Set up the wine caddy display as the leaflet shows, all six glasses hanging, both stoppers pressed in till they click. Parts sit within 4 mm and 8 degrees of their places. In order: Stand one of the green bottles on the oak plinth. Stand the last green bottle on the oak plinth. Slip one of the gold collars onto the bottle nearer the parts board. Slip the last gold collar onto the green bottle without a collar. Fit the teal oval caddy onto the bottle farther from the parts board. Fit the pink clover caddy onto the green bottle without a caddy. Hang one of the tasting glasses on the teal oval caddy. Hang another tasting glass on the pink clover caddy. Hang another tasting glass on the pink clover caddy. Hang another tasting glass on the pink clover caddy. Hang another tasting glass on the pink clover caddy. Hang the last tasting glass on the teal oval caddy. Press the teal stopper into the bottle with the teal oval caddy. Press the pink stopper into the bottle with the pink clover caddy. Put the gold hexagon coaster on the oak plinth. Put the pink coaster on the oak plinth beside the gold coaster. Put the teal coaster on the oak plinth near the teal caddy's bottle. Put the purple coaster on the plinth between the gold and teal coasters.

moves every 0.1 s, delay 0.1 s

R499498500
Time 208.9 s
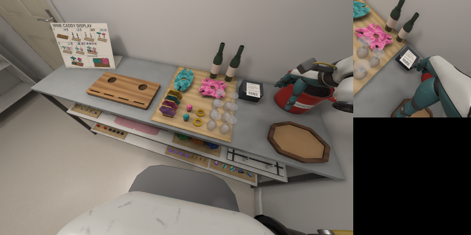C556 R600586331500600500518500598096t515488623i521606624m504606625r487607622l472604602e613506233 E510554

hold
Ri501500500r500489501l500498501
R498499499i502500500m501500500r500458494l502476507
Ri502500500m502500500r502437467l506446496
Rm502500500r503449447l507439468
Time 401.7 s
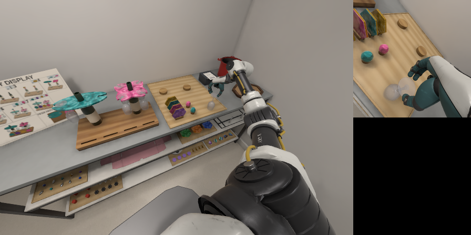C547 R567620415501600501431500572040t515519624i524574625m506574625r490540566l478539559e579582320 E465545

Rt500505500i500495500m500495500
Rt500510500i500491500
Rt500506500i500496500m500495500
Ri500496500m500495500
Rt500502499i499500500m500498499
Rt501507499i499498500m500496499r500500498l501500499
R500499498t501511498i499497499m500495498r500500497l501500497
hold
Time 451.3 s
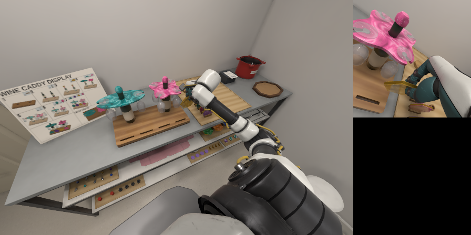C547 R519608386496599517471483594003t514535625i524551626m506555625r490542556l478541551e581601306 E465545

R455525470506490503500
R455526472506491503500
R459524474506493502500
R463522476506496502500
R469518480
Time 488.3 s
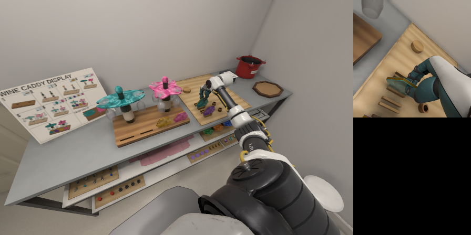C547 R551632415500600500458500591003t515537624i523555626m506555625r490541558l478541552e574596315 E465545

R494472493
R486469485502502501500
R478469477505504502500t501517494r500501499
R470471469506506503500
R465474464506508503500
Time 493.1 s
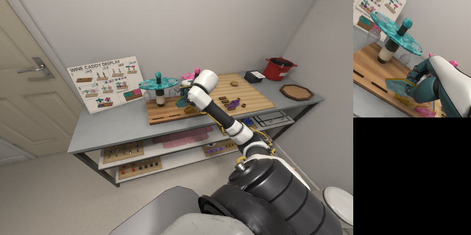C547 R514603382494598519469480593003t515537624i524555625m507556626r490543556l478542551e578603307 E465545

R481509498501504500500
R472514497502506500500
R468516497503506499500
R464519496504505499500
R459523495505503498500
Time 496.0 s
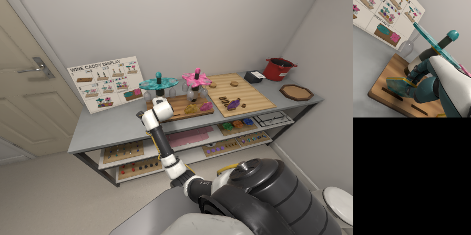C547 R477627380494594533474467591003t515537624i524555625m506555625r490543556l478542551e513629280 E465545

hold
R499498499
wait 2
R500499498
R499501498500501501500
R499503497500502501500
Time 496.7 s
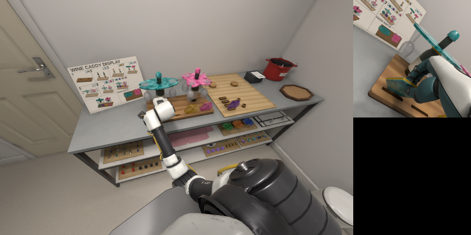C547 R477628380493594533472467590003t515537624i524555625m506555625r490543556l478542551e514630280 E465545

R499503496
R500502494
R501501493500500500500
R501500495499500500500
R500499500496500499500
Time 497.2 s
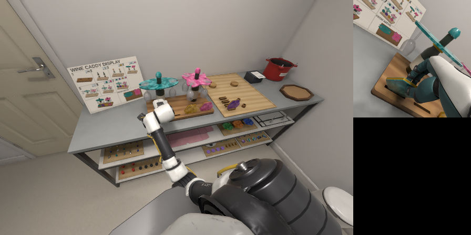C547 R477630378493594532474467591003t515537624i524555625m506555625r490543556l478542551e514631277 E465545

R499498504493500498500
R498499506492500497500
R497500506492500498500
R497500506493500498500
R498499505493500498500
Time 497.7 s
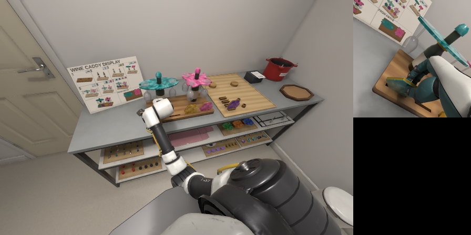C547 R477630380495597523473477594003t515537624i524555625m506555625r490543556l478542551e513628283 E465545

R498500505493500498500
R498500505494500498500
R499502504495500498500
R499502503495500498500
R498503503495500499500
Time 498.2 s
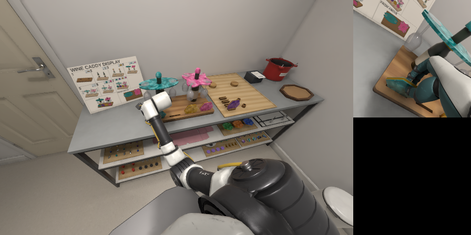C547 R476632383498599511473489596003t515537624i524555625m506555625r490543556l478542551e511625291 E465545

R498502503496501499500
R499501502497501499500
R499500500498500499500
hold
hold
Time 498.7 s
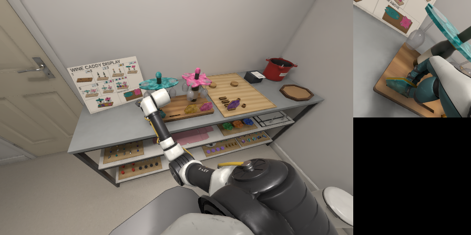C547 R476633385500600505473496596003t515537624i524555625m506555625r490543556l478542551e510622295 E465545

R500500499t500512496i498493498m500494498
Rt500504499i499498499m500498499
Rt500499500i500501500m500501500
Rt500497500i500503500m500503500
Rt500495500i500505500m500505500
Rt500493500i500508500m500508500r500498503l500498504
Rt500496500i500505500m500505500r500497504l500499503
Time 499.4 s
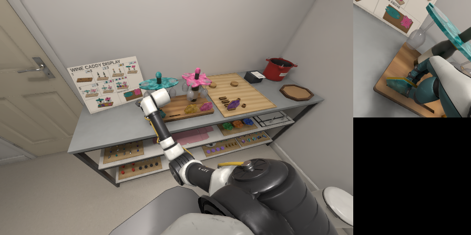C547 R476634385500600504473496596009t515534624i523558626m506558625r490543556l478542551e511623295 E465545

Rr500498506l501498506
hold
Rl500500503
Rr500500502l500500502
Rr500500502l500500502
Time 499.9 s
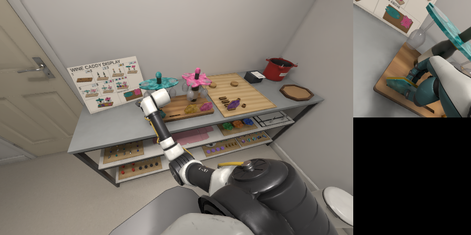C547 R476634385500600505473496596019t515530624i524564626m506563625r490540563l478540557e511623294 E465545

Rr500500502
Rr500500502
R500493499
R500485499
R503477499
R509474500500501500500
R519471503500503500500
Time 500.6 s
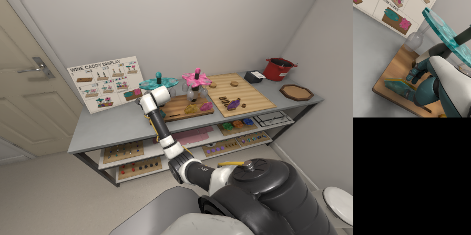C547 R476628385500600505473496596018t515530624i524564626m506563625r490540566l478540559e510621297 E465545

R531469506500504500500
R541466508500505500500
R546466509500506500500
R548468510499505500500
R549471512499504500500
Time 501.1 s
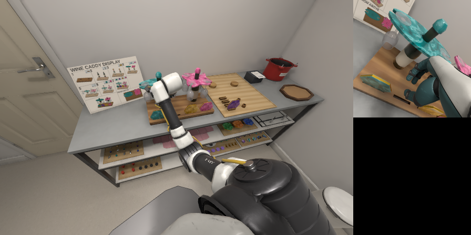C547 R492614388500600505480495598018t515530624i524564626m506563625r490540566l478540559e522618306 E465545

R551473514499503500500
R551476516
R552479517500501500500
R553481518500501500500
R553483519
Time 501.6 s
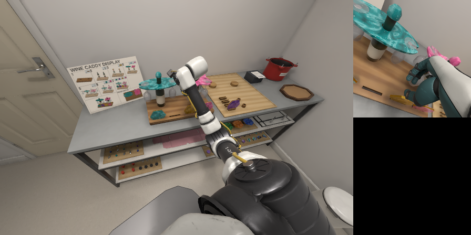C547 R517603395501600503484497599018t515530624i524564626m506563625r490540566l478540559e551607317 E465545

R552484519
R552486520500499500500
R553487520
R554490521500499501500
R554493520500500501500
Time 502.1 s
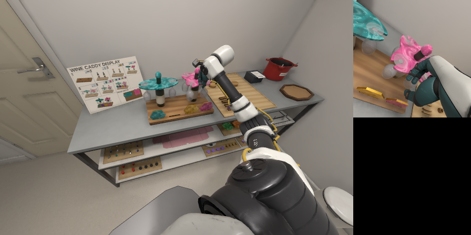C547 R543596406501600502484498599018t515530624i524564626m506563625r490540566l478540559e580587317 E465545

R554498520500501500500
R553503518500502500500
R552510516500503500500
R552517514500505500500
R549525511500505500500
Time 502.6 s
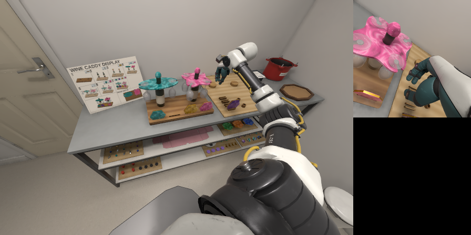C547 R571597415500600501486499599018t515530624i524564626m506563625r490540566l478540559e589575315 E465545

R546530507500504499500
R544534502
R542535497500498500500
R538532492500494500500
R532529487500491500500
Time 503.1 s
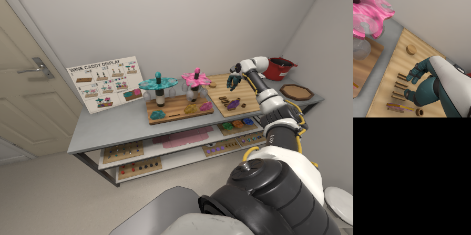C547 R594613419500600500490500599018t515530624i524564626m506563625r490540566l478540559e590575314 E465545

R524523486500490499500
R518518487500491499500
R510511490500493500500
hold
R499499496
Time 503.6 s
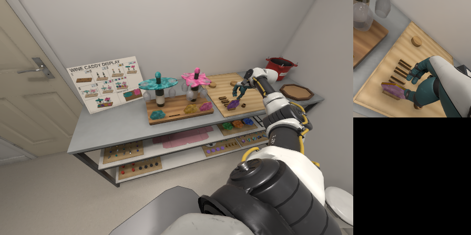C547 R606625414500600500475500597018t515530624i524564626m506563625r490540566l478540559e591574314 E465545

hold
hold
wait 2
R498498495
hold
hold
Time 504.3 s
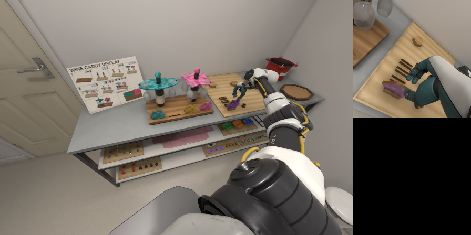C547 R606626413500600500474500597018t515530624i524564626m506563625r490540566l478540559e591574313 E465545

R498497497
hold
hold
R499504497
R499510497500499499500
R498514497
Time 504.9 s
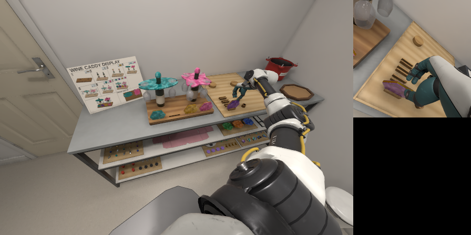C547 R606627413500600500474500597018t515530624i524564626m506563625r490540566l478540559e592574313 E465545

R498513497
R498510497
R498508497
hold
hold
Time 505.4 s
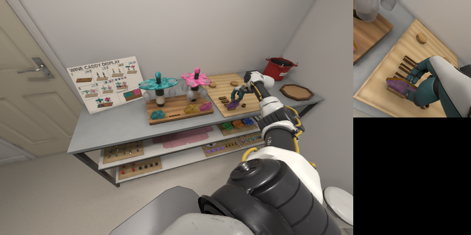C547 R606633413500600500474500596018t515530624i524564626m506563625r490540566l478540559e589578314 E465545

hold
Rt500505500i500494500m500495500
hold
Ri500494500m500494500
R499498497t500504500i500494500m500494500
Rt500504500i500494500m500494500
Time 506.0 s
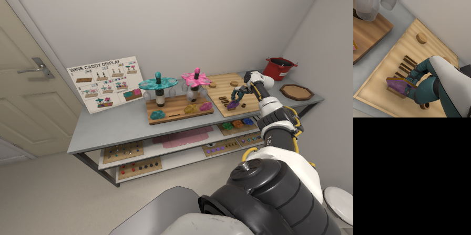C547 R606633414500600500473500596008t515535624i524557626m506558626r490540566l478540559e588578314 E465545

Rt501500500i500494499m500494499
Rt500504499i499497499m500498499
Rt501512496i499495498m499497498r500500498l500500499
Rt502520493i498494497m499495496r500500497l501500497
Ri498492496m499493496
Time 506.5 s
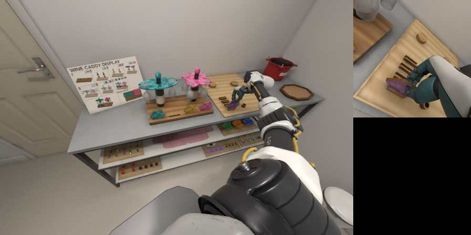C547 R606633414500600500473500596004t515535624i524554626m506555626r490540565l478540559e588578315 E465545

Ri498491496m500492496r500500497
Rm500491496r500500497l500500498
Rl500500498
Rr500500497l500501498
hold
Rt502518494r500501497l500501498
R499493496
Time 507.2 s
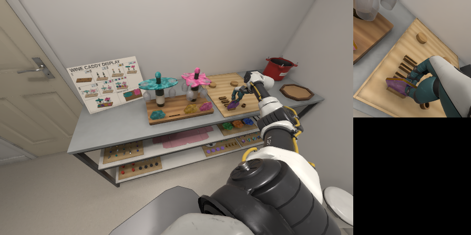C547 R606633414500600500474500596003t515536624i524554625m507554625r490540559l479540554e588578314 E465545

R499484496
R498475498r499501499l500501498
R496469501501501500500
R493463506501502500500
R490456511501503500500r500501499
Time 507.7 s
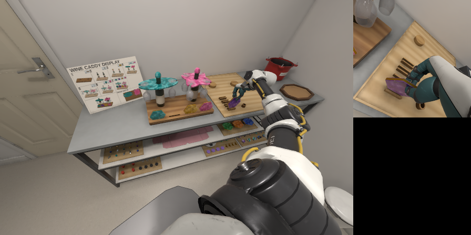C547 R605626414501600500474500597003t515537624i524554625m507555625r490542557l478542551e590575314 E465545

R486452515501504501500
R482449517502505501500
R476448515504505501500
R470449509505504500500
R464453502505503500500
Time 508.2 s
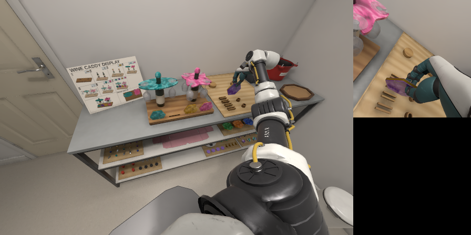C547 R599603423499600503481496598003t515537624i524554625m507555625r490542556l478542551e581572322 E465545

R458457495505502501500
R454462490504501501500
R450466487503500501500
R448470485503500501500
R447474482503499501500
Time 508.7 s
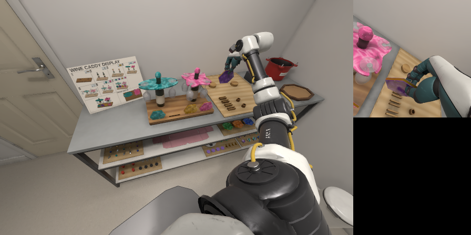C547 R575582421499599511484489598003t515537624i524554625m507555625r490542556l478542551e583573321 E465545

R447479479503499501500
R446484477504499501500
R446491475504500501500
R447498474503500501500
R447504472503500502500
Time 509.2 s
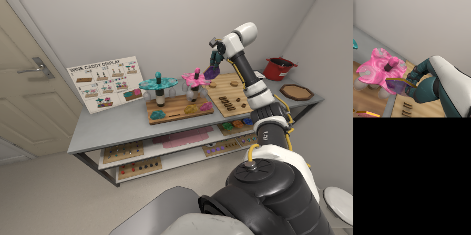C547 R549575412498598518484482597003t515537624i524554625m507555625r490542556l478542551e581580320 E465545

R449510471503500501500
R451516470504500501500
R453522471504499501500
R456528472504499501500
R459534474504498501500
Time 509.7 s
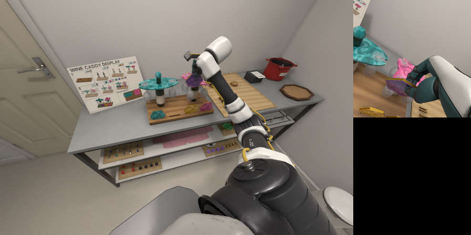C547 R527581399496597524484476596003t515537624i524554625m507555625r490542556l478542551e571594319 E465545

R463540477504497501500
R469545481504496501500
R474548485504496501500
R479550488503496500500
R482550490502496500500
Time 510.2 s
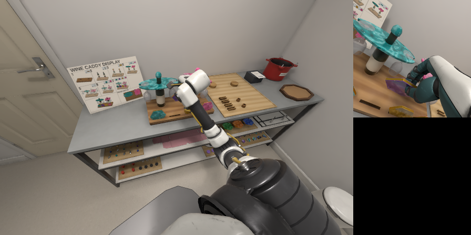C547 R509602390493595531480469593003t515537624i524554625m507555625r490542556l478542551e555617305 E465545

R487546492501497500500
R491538494
R495530496500499500500
R497521498
R499510498
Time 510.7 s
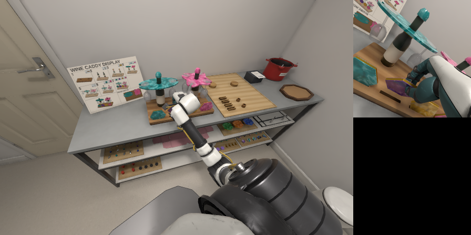C547 R503624387492594532476467591003t515537624i524554625m507555625r490542556l478542551e550627291 E465545

Rt503518493i498491497r500501500
hold
hold
hold
hold
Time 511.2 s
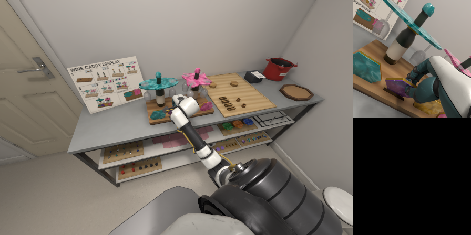C547 R503627387492594532476467591003t516537624i525554626m507555626r490543556l478542551e550628289 E465545

R500498501
hold
R500498501
hold
hold
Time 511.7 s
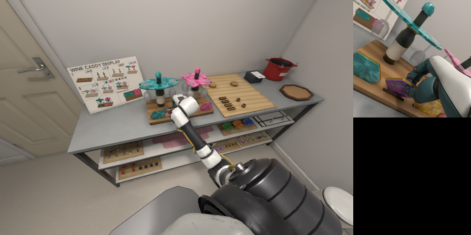C547 R503627387492595532476467591003t516537624i525554626m507555626r490543556l478542551e550627290 E465545

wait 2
R500500498501501500500
R500503497502501500500
R500504495502501500500
R501503494
R501500494
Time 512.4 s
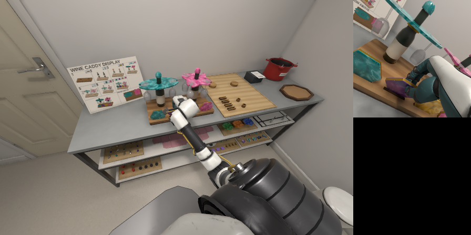C547 R504629387492594534477466591003t516537624i525554626m507555626r490543556l478542551e550628288 E465545

R501500495
R500500498497500499500
R498500502494500498500
R498499506493500498500
R497499506493500498500
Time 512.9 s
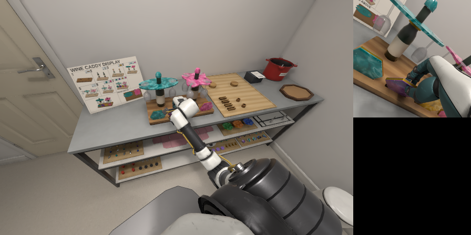C547 R504630387494596528477471593003t516537624i525554626m507555626r490543556l478542551e549628290 E465545

R498499506493500498500
R498499506492500498500
R498499506492501498500
R498500505493501498500
R498501504494500498500
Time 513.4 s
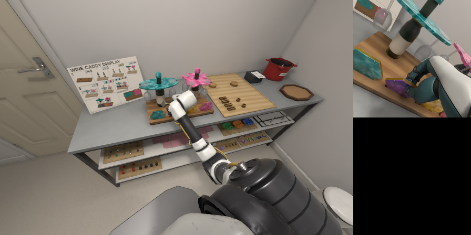C547 R503631389497599516477484596003t516537624i525554626m507555626r490543556l478542551e545625296 E465545

R498502503495500498500
R498502503496500499500
R499503503496500499500
R499502503496500499500
R499501502497500499500
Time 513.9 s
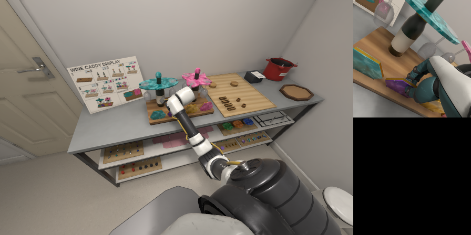C547 R502633391499600507476493597003t516537624i525554626m507555626r490543556l478542551e540623301 E465545

hold
hold
R500498498
hold
hold
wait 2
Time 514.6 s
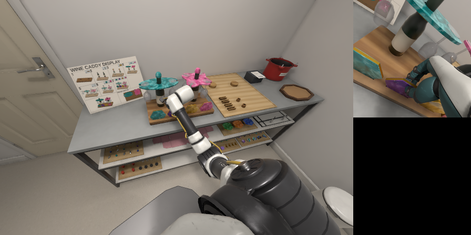C547 R502633392500600506476494597003t516537624i525554626m507555626r490543556l478542551e540623302 E465545

hold
R500499498t502512496i498493498m499493497
Rt501504499i499498499m500498499
Rt500499500i500501500m500501500
Rt500497500i500504500m500504500
Rt500495500i500507500m500507500
Rt500492499i499509499m499509499r500500503l500499501
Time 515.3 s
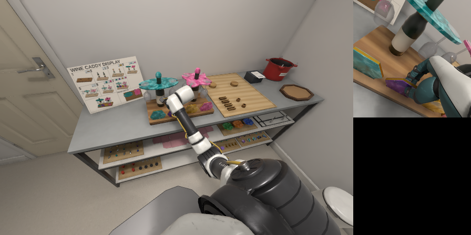C547 R502633392500600506476494597008t516534624i525557626m507558626r490543556l478542551e540623301 E465545

Rt500496500i499506500m499505500r500498506l501498505
Rt499499500i499502500r500499504l500498504
Rr500498505l501498504
Rr500498504l500499505
hold
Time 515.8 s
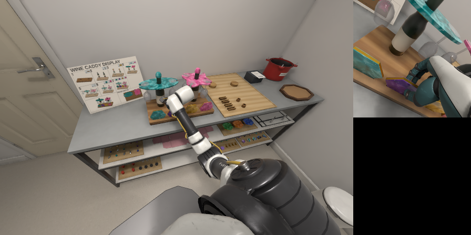C547 R502633391500600506476494597019t515530624i524564626m506564626r490541562l479539556e540623301 E465545

Rr500500502
Rr500500501
Rr500500501
R500494499
R500486499
R500478497
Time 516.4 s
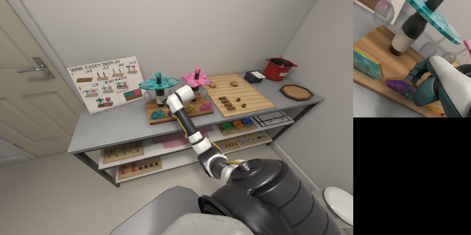C547 R503632391500600506476494597019t515530624i524563626m506564626r490540566l478539559e540623301 E465545

R501473492
R503469483
R507466473
R509466466
R510467464
